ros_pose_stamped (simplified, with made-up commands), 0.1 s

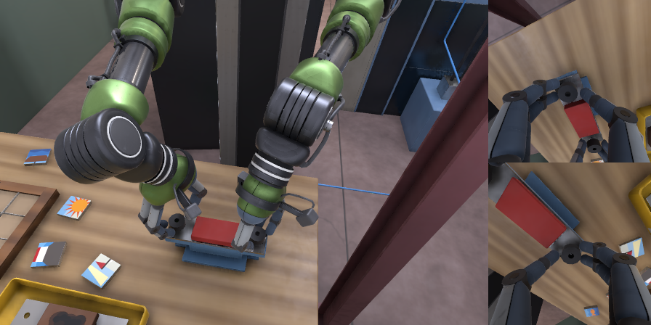R 477 -200 79, 0 0 -100, 60 -80 0, 30, tips 0 -24 145, 12 23 146, -12 23 146. L 514 -60 79, 0 0 -100, 76 -65 0, 31, tips 0 24 145, 12 -23 146, -12 -23 147. Base. Camera 788 -119 558, -68 7 -73, 7 100 4
right_pose: {position: {x: 0.4766, y: -0.1997, z: 0.0787}, orientation: {x: -0.948, y: -0.317, z: 0.001, w: 0.000}}
right_gripper: {position: 0.0302}
right_thumb: {thumb_x: 0.0000, thumb_y: -0.0241, thumb_z: 0.1452}
right_index: {index_x: 0.0115, index_y: 0.0230, index_z: 0.1462}
right_middle: {middle_x: -0.0115, middle_y: 0.0233, middle_z: 0.1464}
left_pose: {position: {x: 0.5141, y: -0.0602, z: 0.0787}, orientation: {x: 0.909, y: 0.416, z: 0.002, w: 0.000}}
left_gripper: {position: 0.0306}
left_thumb: {thumb_x: 0.0000, thumb_y: 0.0245, thumb_z: 0.1451}
left_index: {index_x: 0.0115, index_y: -0.0230, index_z: 0.1463}
left_middle: {middle_x: -0.0115, middle_y: -0.0234, middle_z: 0.1467}
base: {forward: 0.0000, left: 0.0000, turn_left: 0.000}

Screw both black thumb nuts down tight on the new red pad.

right_pose: {position: {x: 0.4767, y: -0.2001, z: 0.0789}, orientation: {x: -0.949, y: -0.316, z: 0.002, w: 0.000}}
right_gripper: {position: 0.0304}
right_thumb: {thumb_x: 0.0000, thumb_y: -0.0235, thumb_z: 0.1452}
right_index: {index_x: 0.0115, index_y: 0.0223, index_z: 0.1462}
right_middle: {middle_x: -0.0115, middle_y: 0.0231, middle_z: 0.1463}
left_pose: {position: {x: 0.5133, y: -0.0604, z: 0.0788}, orientation: {x: 0.910, y: 0.414, z: 0.002, w: 0.000}}
left_gripper: {position: 0.0304}
left_thumb: {thumb_x: 0.0000, thumb_y: 0.0238, thumb_z: 0.1450}
left_index: {index_x: 0.0115, index_y: -0.0226, index_z: 0.1462}
left_middle: {middle_x: -0.0115, middle_y: -0.0219, middle_z: 0.1467}
base: {forward: 0.0002, left: 0.0001, turn_left: 0.000}
